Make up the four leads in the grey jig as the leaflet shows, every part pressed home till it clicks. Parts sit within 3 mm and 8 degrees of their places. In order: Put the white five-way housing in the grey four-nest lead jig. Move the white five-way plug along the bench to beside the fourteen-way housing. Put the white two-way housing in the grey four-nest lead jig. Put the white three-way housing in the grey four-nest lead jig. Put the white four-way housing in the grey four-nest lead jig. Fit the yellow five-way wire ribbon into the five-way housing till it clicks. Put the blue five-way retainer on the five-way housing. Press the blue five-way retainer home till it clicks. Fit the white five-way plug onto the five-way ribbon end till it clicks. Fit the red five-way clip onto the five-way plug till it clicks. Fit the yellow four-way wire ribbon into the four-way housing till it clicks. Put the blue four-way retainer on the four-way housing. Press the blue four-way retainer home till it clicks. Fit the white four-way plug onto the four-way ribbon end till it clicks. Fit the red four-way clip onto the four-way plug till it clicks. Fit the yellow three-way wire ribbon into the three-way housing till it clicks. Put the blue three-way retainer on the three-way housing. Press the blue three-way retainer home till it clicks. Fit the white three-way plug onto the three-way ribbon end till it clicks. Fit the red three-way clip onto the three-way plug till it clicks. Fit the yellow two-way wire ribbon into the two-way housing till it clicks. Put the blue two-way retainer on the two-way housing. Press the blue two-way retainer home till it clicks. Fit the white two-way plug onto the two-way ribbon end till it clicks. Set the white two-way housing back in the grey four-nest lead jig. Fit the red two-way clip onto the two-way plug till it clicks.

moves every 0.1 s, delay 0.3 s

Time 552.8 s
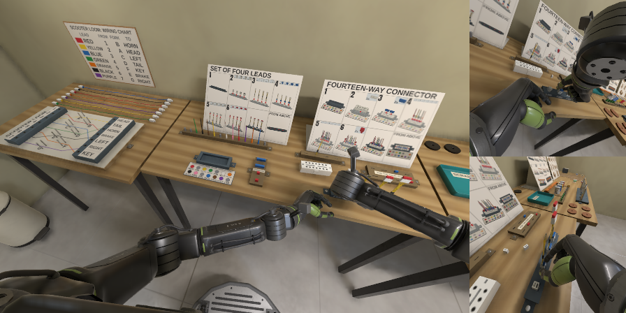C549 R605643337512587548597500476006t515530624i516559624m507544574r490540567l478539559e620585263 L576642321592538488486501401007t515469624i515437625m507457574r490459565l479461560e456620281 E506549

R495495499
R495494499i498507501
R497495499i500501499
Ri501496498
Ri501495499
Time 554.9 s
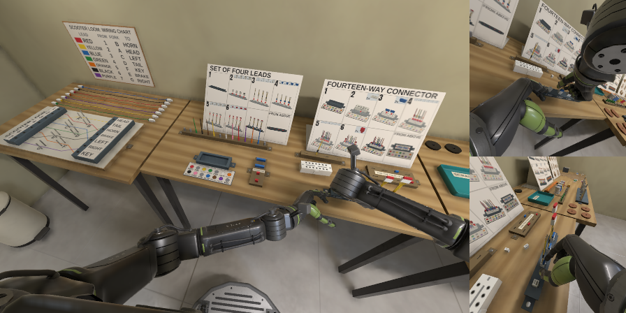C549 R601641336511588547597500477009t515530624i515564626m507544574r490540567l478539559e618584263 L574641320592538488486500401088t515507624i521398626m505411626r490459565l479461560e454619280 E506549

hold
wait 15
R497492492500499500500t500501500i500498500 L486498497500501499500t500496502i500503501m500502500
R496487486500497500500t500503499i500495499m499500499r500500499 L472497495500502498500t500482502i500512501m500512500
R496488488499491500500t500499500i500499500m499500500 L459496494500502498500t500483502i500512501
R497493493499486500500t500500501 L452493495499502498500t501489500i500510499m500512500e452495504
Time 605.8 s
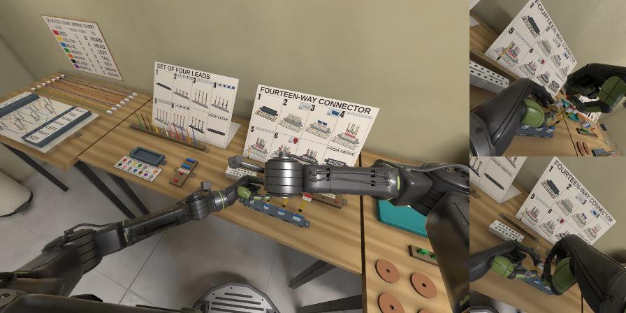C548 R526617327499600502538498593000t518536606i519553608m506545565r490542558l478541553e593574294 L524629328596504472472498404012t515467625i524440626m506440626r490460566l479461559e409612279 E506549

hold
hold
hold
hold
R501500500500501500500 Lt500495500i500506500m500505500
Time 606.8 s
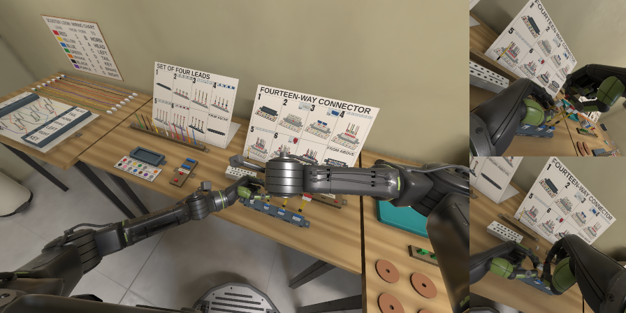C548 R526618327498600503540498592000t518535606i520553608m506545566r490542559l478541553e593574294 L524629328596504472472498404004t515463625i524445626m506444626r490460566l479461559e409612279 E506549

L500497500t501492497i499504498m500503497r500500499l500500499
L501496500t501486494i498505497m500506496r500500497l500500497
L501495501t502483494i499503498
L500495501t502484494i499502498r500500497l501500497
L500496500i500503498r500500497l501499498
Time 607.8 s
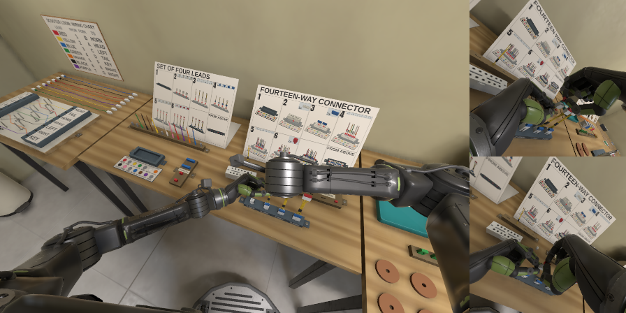C548 R526618327498600503540498592000t518535606i520553608m506545566r490542559l478541553e593574294 L524627329596504472472498404000t514461624i524451625m507448625r491460560l479460554e409611280 E506549

hold
Lt503485494i499502498r500499499l500499499
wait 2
R500500497502499499500 Li500502498r500499499l500499499
R500500496505498498500
R500500496505497498500
R500500496504498498500
R500499498503499499500
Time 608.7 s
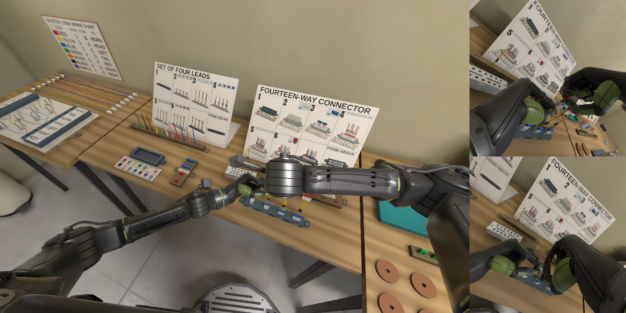C548 R526618327499600504540497592000t518535606i520553608m506545566r490542559l478541553e593574294 L524627329596504472472498404000t515461624i523450625m507448625r490458557l478459551e409611280 E506549

hold
R500499499
hold
hold
hold
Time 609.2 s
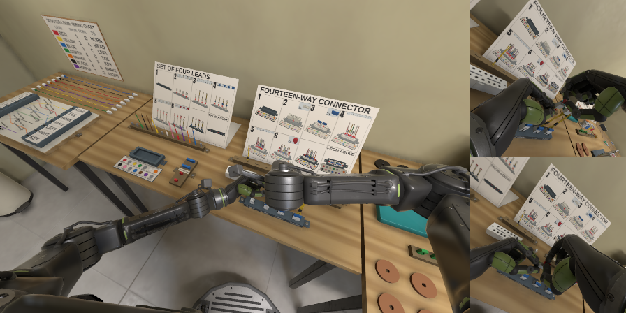C548 R526618326501599511537490593000t518535606i520553608m506545566r490542559l478541553e593575294 L524627329596504472472498404000t515461624i524451625m507448625r490458556l478458551e409611280 E506549

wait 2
R500500499
R500502499
R500502499
R500502499
hold
R500501499499501500500
R501500500497501501500 L500499499497500501500
R501500501496500501500 L500499500495500502500
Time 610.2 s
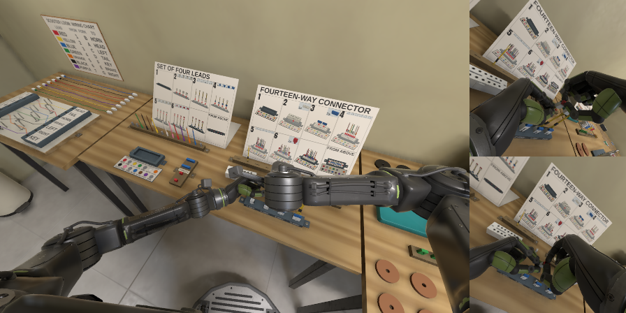C548 R526619326501599511537490593000t518535606i520553608m506545566r490542559l478541553e593575294 L524627329596504472472498404000t515461624i524451625m507448625r490458556l478458551e409611280 E506549

R501499501497500501500 L500499500i499501499r500499500
hold
hold
hold
hold
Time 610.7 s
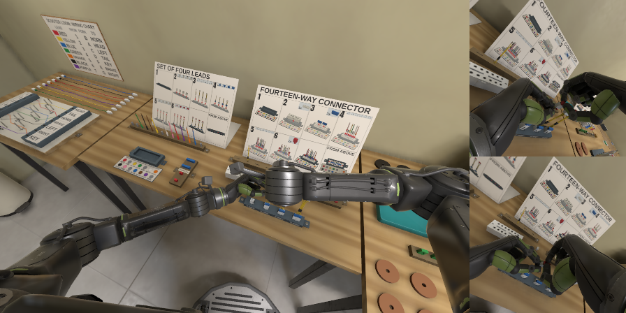C548 R526620327499600506537495593000t518535606i520553608m506545566r490542559l478541553e594575293 L524627329596505472472493404000t515461624i523450625m507448625r490457556l478458551e408610282 E506549

hold
hold
Rt500501500i500498499
Rt499500500i500499500
Rt500498500i500502500 Lt504484494i500501499
Rt500496500i500505500
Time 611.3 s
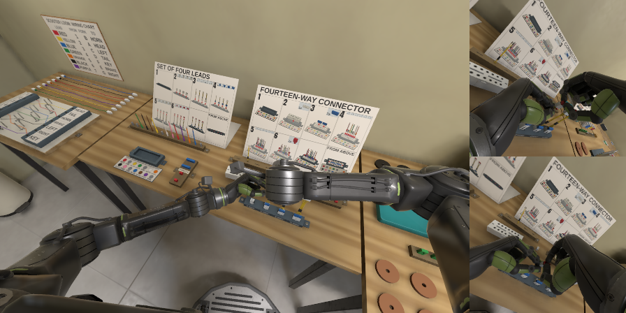C548 R526620327499600506537495593000t518535607i519553608m506545566r490542559l478541553e594575293 L524627329596505472472493404000t515461624i523450625m507448625r490457556l478458551e408610282 E506549

Rt501496500
Rt500499500i499505500m500500502r500500501l500499501
Rt500501500m500499505r500500502l500499504
Rt499502500m500499505
R500498499i499501500m500499505r500500502l501499504
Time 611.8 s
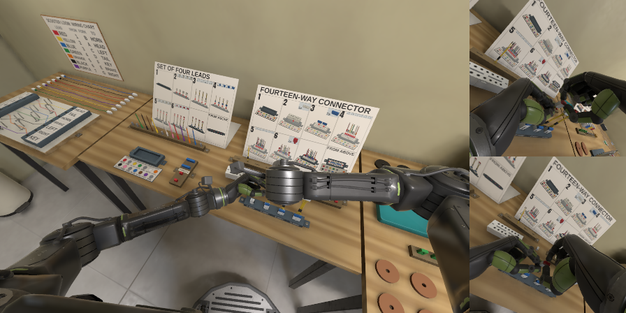C548 R526620327499600506537495593005t518531607i519558608m506545566r490542559l478541553e594575293 L524627329596505472472493404000t515461624i523450626m507448625r490457556l478458551e408610282 E506549

R500496499m500500502r500500502l501499503
R500494500499500500500m500500502r500500502
R500494500496500500500m500500502r500500502
R500495501496500500500r500500502
R500497501497500499500
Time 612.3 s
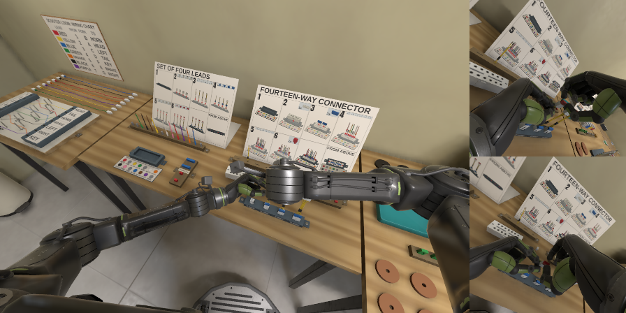C548 R526619327499600506537495593003t518533607i518560608m506543572r490541563l479539559e594575293 L524627329596505472472493404000t516461624i523450626m507448625r490457556l478458551e408610282 E506549

R500498500498500499500
Rr500499501
R501499499
Rr500499501
hold
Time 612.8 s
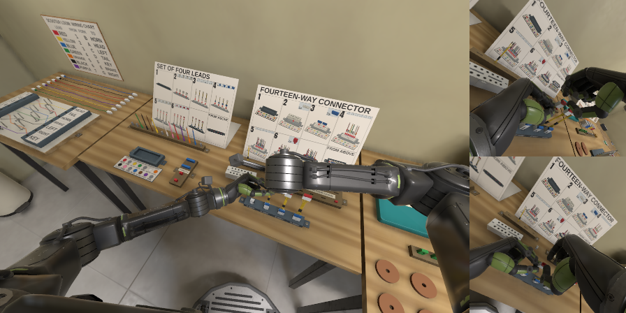C548 R526617327500600500537500593003t517533607i518561608m506543574r490541565l479539559e593574294 L524627329596505472472493404000t516461624i523450626m507448625r490457556l478458551e408610282 E506549

Rt500505500i501495500
hold
Ri501495500
Ri500495500
Rt500501500i500495500
Rt500501500
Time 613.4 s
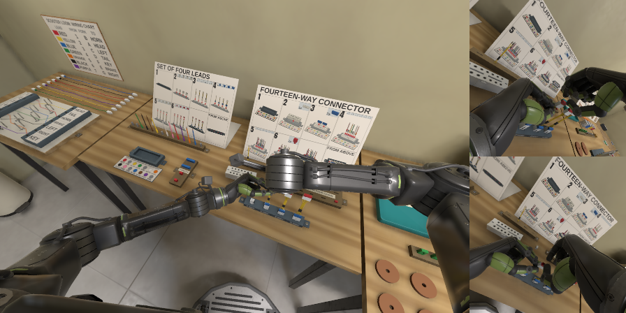C548 R527617327500600500537500593000t517537607i519557608m506543574r490540566l479539559e594574294 L524627329596505472472493404000t516461624i523450626m507448625r490457556l478458551e408610282 E506549

Rt500504500
hold
Rt500502498i500497498
Rt501502498i501496498m500500498r500500498l500500498
Rm500500497r500500497
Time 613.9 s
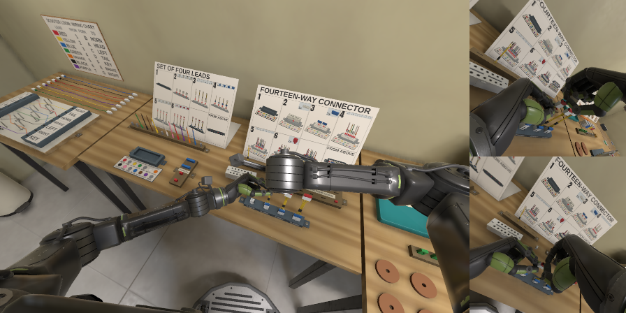C548 R527617327500600500537500593000t518539607i519552608m506543574r490540566l479539559e594574294 L524627329596505472472493404000t516461624i523450626m507448625r490457556l478458551e408610282 E506549

Rt500502499m500500497r500500497l501500497
Rm500500497r500501497l501501498 Lt502484494i500501499
hold
Rm500501498l500501499
R499501500500499501500
R499503500i500498499r500500499
R500505499
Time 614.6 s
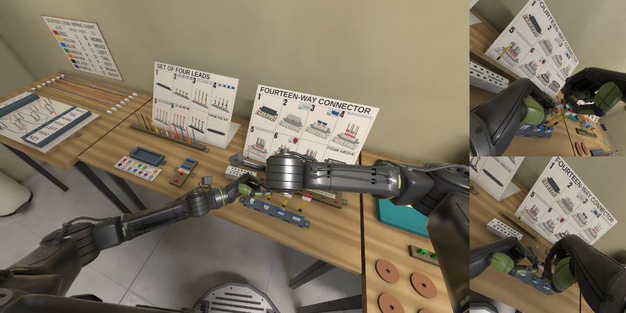C548 R527617327500600500537500593000t517540606i520551608m506543569r490541561l479540556e594574294 L524627329596505472472493404000t515460624i524450626m507448625r490457556l478458551e408610282 E506549

R500506498t500502499
R500507498t501503498i501496497
R500507498t501504498i501495497e500500500
R500508498t501504499i501494497m500500499
R501508498t501505499i501494497r500501499l500500499
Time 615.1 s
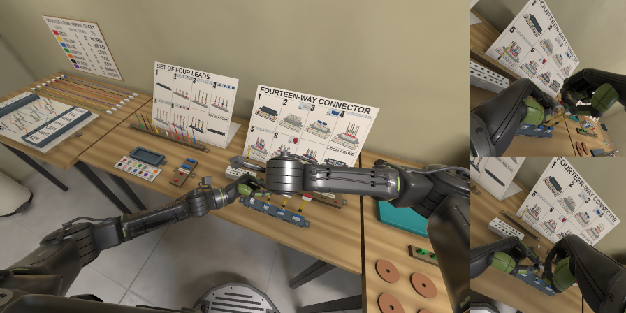C548 R526620328499600500537500593000t517540605i519551608m506544569r490541561l479540555e594575293 L524627329596505472472493404000t514460624i524450626m507448625r490457556l478458551e408610282 E506549

R501508498t501506498i501493496m500500498r500501498 Lt506485494
R501508498l500500498
Rt501507498i502492496m500500498r500501498
R501506498t501508498m500500498l500501498
R501503498t501508497i502491495r500501498 Lt507485495i500501499m499508496
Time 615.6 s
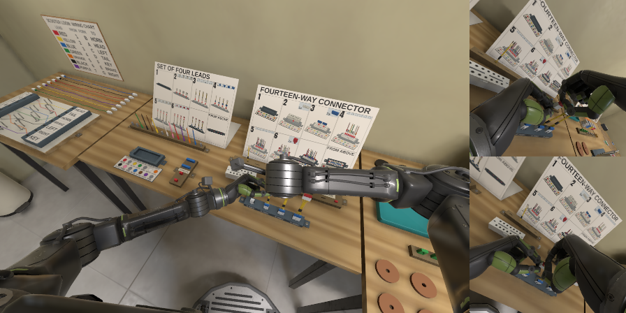C548 R526621328499600501537500593000t517540604i519551607m507544567r490542559l478540554e594575294 L524628329596505472472493404000t513460624i523450626m507447625r490457556l478458551e408610282 E506549

R501501498t501509497m500501498
R501498498l500500499
R500496498r499500499
R500495499m500500499
R500494499
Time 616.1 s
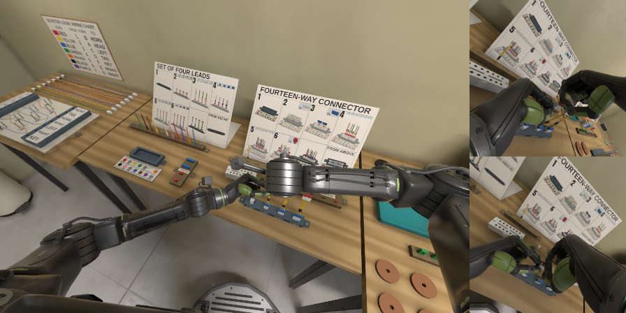C548 R526620328499600500537500593000t517540605i519551607m507545564r490543557l478541552e594574293 L524627329596505472472493404000t513460624i523450626m507447625r490457556l478458551e408610282 E506549

R500493499 Lt507485494i500501499
R500494499
hold
R500498499
hold
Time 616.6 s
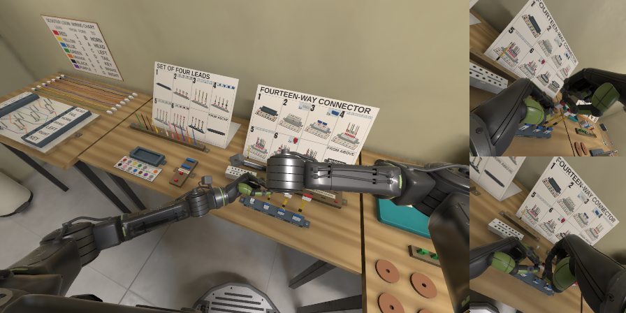C548 R526618328499600500537500593000t517541605i519551608m507545563r489543556l478541551e594573294 L524626329596504472472494404000t516460624i524449626m506447625r490457556l478458551e408610282 E506549

hold
hold
Rt501506497i501493496m500501498r500501498l500501499
Rt501501499i501498498l500501498
Rt501500500i500499499m500500501r500500501l501500500
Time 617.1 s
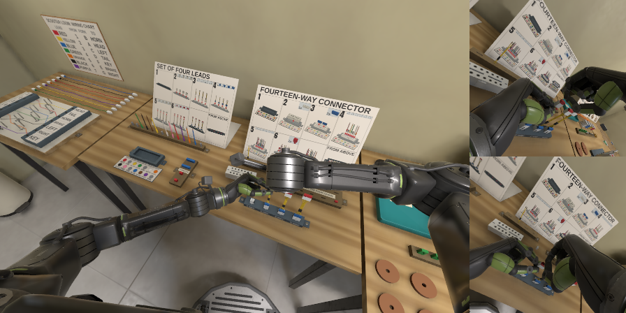C548 R526617328500600500537500593000t517541605i519551608m507545563r489543556l478541551e594573294 L524627329596505472472493404000t516460624i524449626m506447625r490457556l478458551e408610282 E506549

Rt500500499m500499504r500499503l501499502
Rm500498505r500499504l501499504 Lt503485494i499502498
Ri500499499r500499503l501499503
Rm500499502 L499501497
Rr500499501 L499503496
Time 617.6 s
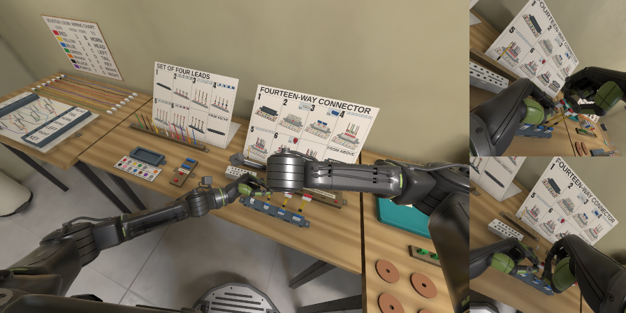C548 R526617328500600500537500593000t517540606i520551608m507545564r490542557l478541552e594573294 L524627329596505472472493404000t516460624i524449626m506447625r490457556l478458551e408610282 E506549

Rm500500501l500500501 L499502497
L500500498
hold
hold
Ri500498499
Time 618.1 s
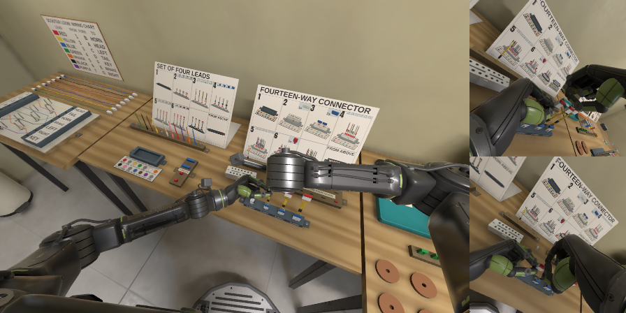C548 R526617328500600500537500593000t517539605i520551608m507544567r490541560l478540555e594573294 L524628328596505472472493404000t516460624i524449626m506447625r490457556l478458551e408610281 E506549

hold
hold
L500498499499500500500
L500498499498500501500
hold
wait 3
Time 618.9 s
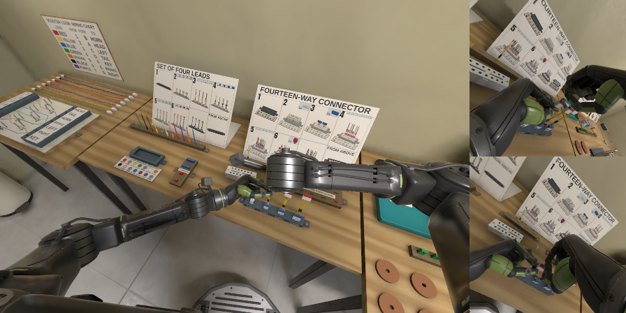C548 R526617328500600500537500593000t517539605i519551607m507544568r490541560l478541555e594573294 L524628328596505472472491404000t516460624i524449626m506447625r490457556l478458551e408609282 E506549

Rt501502500
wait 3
Lt503489496i499502498m499505497
Lt503492497i499501498m499504498
Lt502493498i500501499m500503499
Lt502495498m500502499r500501501l501501501
Lt501497499r500501502l501501502
Li499502499m500502499r500501503l501501503
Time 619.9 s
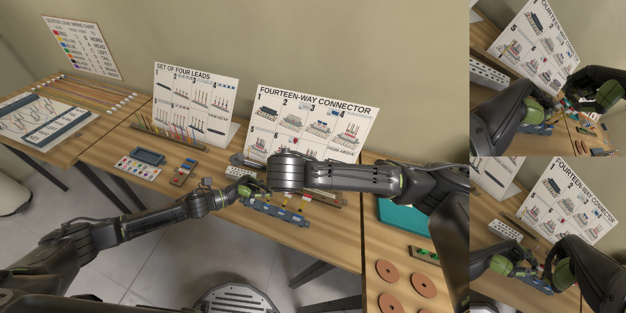C548 R526617328500600500537500593000t518540606i519551608m507544568r490541560l478541555e594573294 L524628328596505472472491404000t516460624i524448626m506447625r490457556l478458551e408609282 E506549

Rt500501499 Lt501497499r500501503l500501503
Lm500501499r500501503
Lt500498500m500501500r500500501
Lt500499500i500501500r500500499l500500499
Lt500501500i500499500m500499500
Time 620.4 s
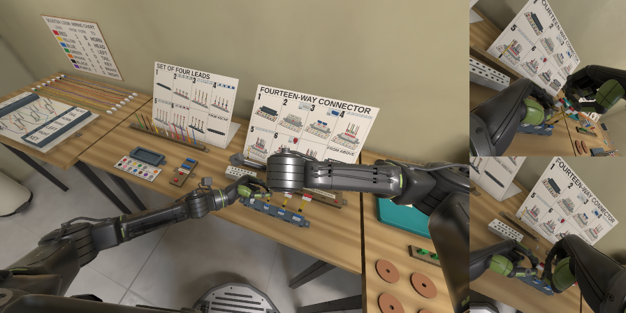C548 R526617328500600500537500593000t518540606i519551608m507544568r490541560l478541555e594573294 L524628328596505472472491404000t516460624i524447626m506447625r490458559l479459554e408609282 E506549

Lt500503500i500497500m500497500r500500499
Lt500505500i500494500m500495500
Lt500505500i500494500m500494500r500500502l501500502
Lt500502500l501501504
Lt500501500
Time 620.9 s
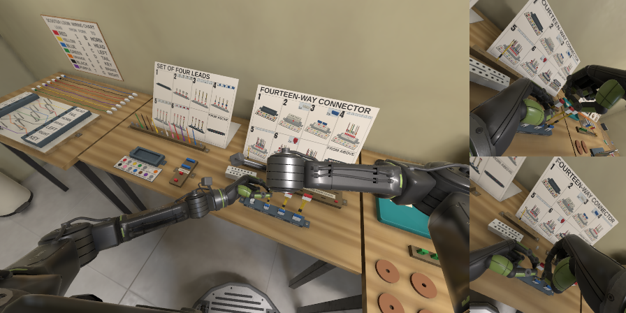C548 R526617328500600500537500593000t517539605i519551608m507544568r490541560l478541555e594573294 L524628328596505472472491404002t515462624i524446626m507446625r490459559l478460554e408609282 E506549

Lr500500502l500501504
Ll500500502
Lr499500502l500500502
Lr499500502
hold
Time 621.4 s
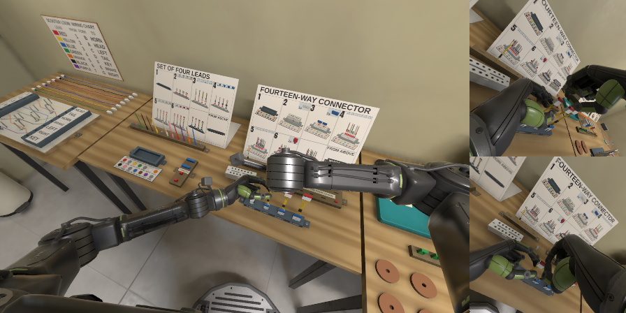C548 R526617328500600500537500593000t517539605i519551608m507544568r490541560l478541555e594573294 L524628328596505472472491404012t515466624i524440626m507440625r490459563l479461559e408609282 E506549

Lr500500502
L500502500501499501500
L501504500502499501500r500501501
L501503500
Rt500502500 L500500499501500500500
L500499499
hold
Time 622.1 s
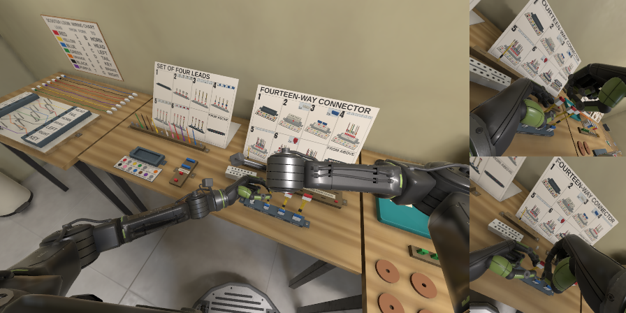C548 R527617328500600500537500593000t517539605i519551608m507544568r490541560l478541555e594573294 L524629328596506473473493404012t515466624i524440626m507440625r490459566l479461560e408610281 E506549

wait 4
Lt500496500i500506500m500505500
hold
Lt500496500i500507500m500505500
Lt500496500i500506499m500506500
Lt500496500
Lt500499499i499502499m500501499
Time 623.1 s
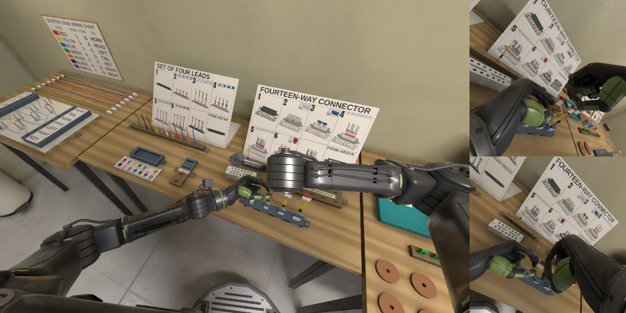C548 R526617328500600500537500593000t517540606i519551608m507544568r490541560l478541555e594573294 L524629329596506473473493404005t515464624i524444626m507443626r490460566l479461560e408610281 E506549

Lt500495498i499503499m499501498r500500499l500500499
Lt501491496i498505498m499503497r500500497l501500497
Lt501489496i498506498m499504498
Lr500500497l501499497
Lr500500497l501500497
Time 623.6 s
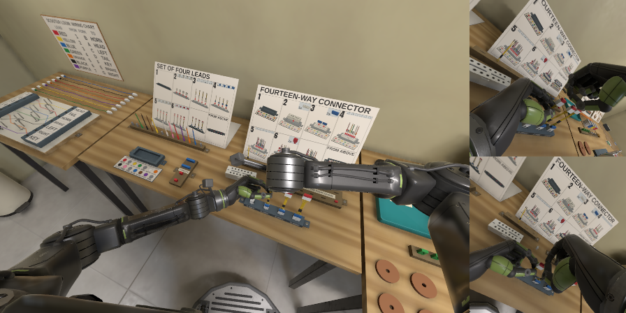C548 R526617328500600500537500593000t517540606i519551608m507544568r490541560l478541555e594573294 L524629329596506473473493404000t515462624i524448625m506447625r490460566l479461559e408610281 E506549

Rt501501499i501499499 Lt501491497l500500498
Lr500499497l500500498
hold
Lr500499497l500499498
hold
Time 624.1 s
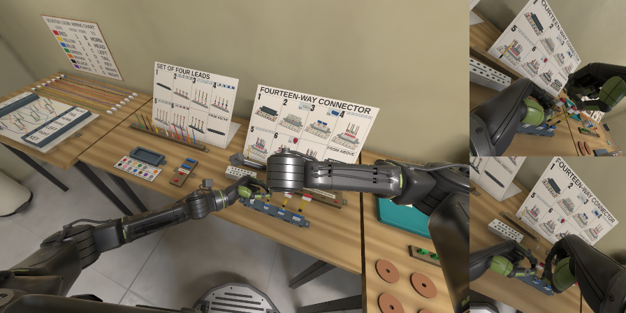C548 R526617328500600500537500593000t517540606i520551608m507544568r490541560l478541555e594573294 L524629329596506473473493404000t515460623i523448626m506448625r490460560l479461555e408610281 E506549

Ri500498499
Lt500491497r500499498l500499498
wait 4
L500499499501500500500
L500499499503500499500
L500499499505500499500
L500499499505500498500
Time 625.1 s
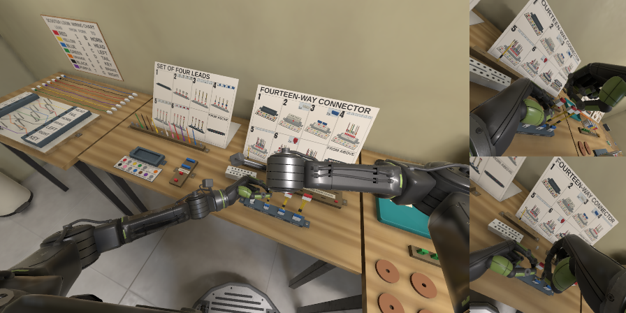C548 R526617328500600500537500593000t518540605i520551607m507544568r490541560l478541555e594573294 L524629329596507473473494404000t515460623i523448626m506448625r490458556l478459551e408611281 E506549

L500500499505500498500
L500499499504500499500
L500499499503500499500
hold
hold
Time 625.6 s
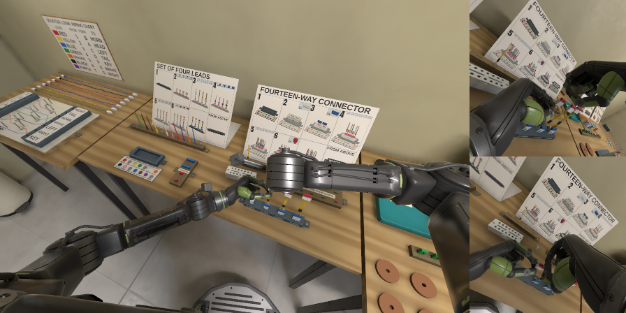C548 R527617328500600500537500593000t518540605i520551607m507544568r490541560l478541555e594573294 L524629329596506473473502404000t515460623i523448626m506448625r490458556l478459551e410613278 E506549

hold
Lt500494498i499505498m501502499r500499500l500499500
Lt500496499i499504499m501501500
Lt500497499i500503499m501500500r500500501l501500501
Lt500497499r500500502l501501502
Lt500498499i500502499r500501503l501501503
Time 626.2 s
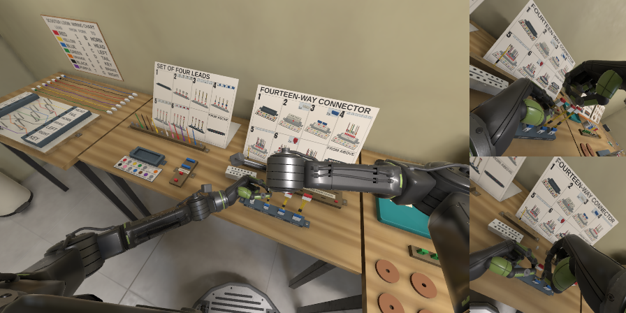C548 R526617328500600500537500593000t518540605i520551607m507544568r490541560l478541555e594573294 L524629329596506473473504404000t515461624i523448625m506448625r490458556l478458551e410614278 E506549

Li500501500r500501503
Lt500498500m499500500r500501503l500501502
Ll500501502
Lt500499500i499501499
Ri500498499 Li500500499m501500500r500500499l500499500
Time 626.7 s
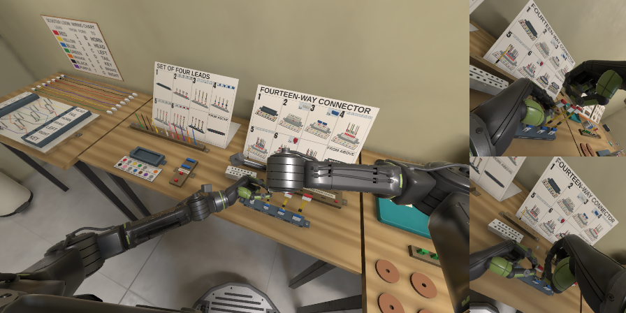C548 R526617328500600500537500593000t518540605i520551607m507544568r490541560l478541555e594573294 L524629329596506473473504404000t514462624i524449626m507447625r490458559l479459554e410614278 E506549

Lt500501499i500499500m501499500l500499499
Lt500503500i500496501m501497500
Lt500505500i500495501m500495500
Lt500505500i500490500m500494500r500500502l501501502
Lt501502500i500493499r500500503l501502503
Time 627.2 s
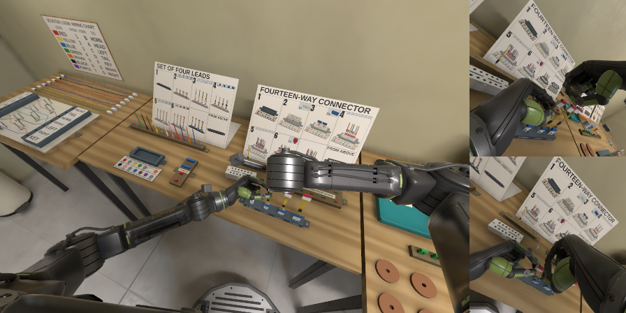C548 R526617328500600500537500593000t518540606i520551608m507544568r490541560l478541555e594573294 L524629329596506473473504404001t514463624i524447626m507446625r490459560l478459555e410614278 E506549

Lt501501500i500496499m499497500r500500503
Ll500501502
Lr500500502l500500502
hold
Lr499500502
Ll500500501
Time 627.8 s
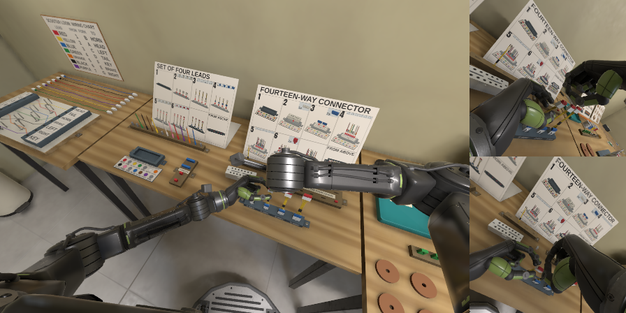C548 R526617328500600500537500593000t518540606i520551608m507544568r490541560l478541555e594573294 L524629329596506473473504404014t515467624i524439625m506438625r490459563l479461558e410614278 E506549

Lt500497500i500504500m500505500r500501502
R499501498t500499500i500502500m500500502r500500502l501500501 L500499499499500500500
R499504498t500494501i499508501m500500505r500499503l500500502 Lt500497500i500505500m500505500
R499505497501501500500t500491501i499512500m499500506r500498504 L500499499498500501500t500497500i500505500m500505500
R499504497i498510500l500500502 Lt500497500i500505500m500505500
Rm500500502r500500502 Lt500497501i500505500m500505500
Lt500497501i500504500
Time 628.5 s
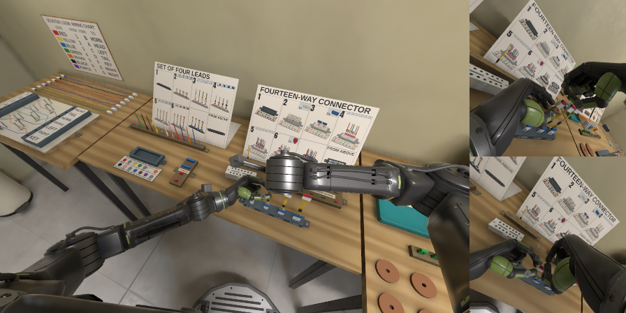C548 R526619327500600500537500593001t518534606i519559608m506543572r490540563l478540556e594574294 L524629329596506473473502404005t515464624i524444625m506444625r490460566l478461560e410613278 E506549

Rr500501501l500500501 Lt500497499i499501500m500502499r500500499
Rr500501501 Lt500493497i499502499m500503498r500500498l501500498
Lt501490495i498503497m500505496r500500497
Rl501499501 Li499504498r500500497l501500497
Lt501490496i499506498m499506497r500500497
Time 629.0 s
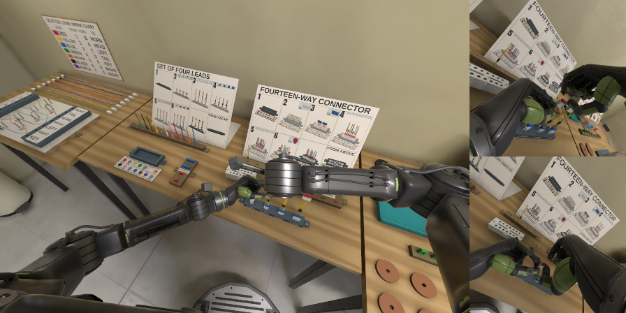C548 R526619327499600501537500593008t518530607i518564608m506543574r490540565l478540558e593575294 L524629329596506473473501404000t515462624i524448626m506448626r490460566l479461559e410613278 E506549

Lt501490497m499506498r500500497l501500497
L500498499r500500497
Lr500500497l500500498
Li498505498r500500497l500500498
hold
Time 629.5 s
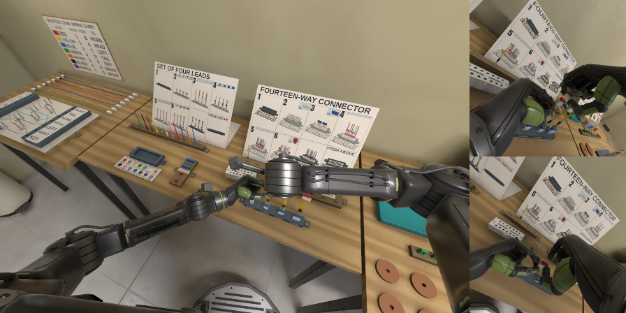C548 R526619327499600501537500593008t518530607i518564608m506543574r490540566l479539559e593575294 L524629329596506473473501404000t515461624i524449625m506449625r490460561l479461555e410613278 E506549

Lr500499498l500499498
hold
hold
Lr499499499l500499499
hold
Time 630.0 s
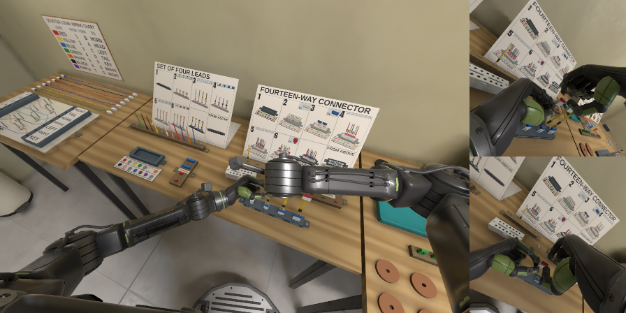C548 R526619327499600501537500593008t518530607i518564608m506543574r490540566l479539559e593575294 L524629329596506473473501404000t515461624i523449625m506449625r491460557l479460552e410613279 E506549

hold
Lr500498499l500499500
hold
hold
hold
